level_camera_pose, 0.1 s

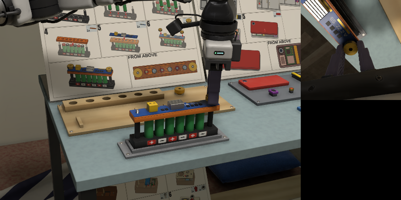R 130 342 786, 0 100 0, 7 0 100, 24. Base. Camera 438, 1 41 91, 100 -1 0
R533585447500600500507500600024 B500500500

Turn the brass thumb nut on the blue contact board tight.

R532585447500600500507500600038
